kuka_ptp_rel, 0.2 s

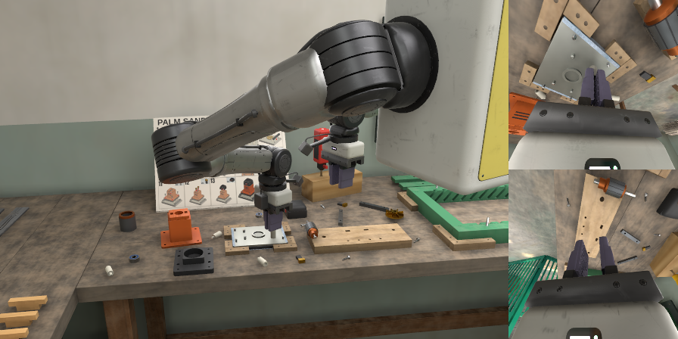R joints 73 22 -96 114 71 -85 -2, 390 -18 179, 0 1 -100, 99 10 0, 22. L joints 60 30 -92 91 63 -75 -15, 487 120 52, -1 0 -100, -99 -16 0, 4. Torso joints 486. Base. Camera -447 615 564, 85 -41 -32, -44 -90 -2

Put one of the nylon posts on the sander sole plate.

R: PTP_REL {A1 -0.04, A2 -0.01, A3 -0.03, A4 -0.03, A5 -0.05, A6 0.03, A7 -0.01}
L: PTP_REL {A1 -0.06, A2 0.07, A3 -0.03, A4 0.12, A5 -0.24, A6 0.18, A7 0.12}
L: GRIP(15.4)
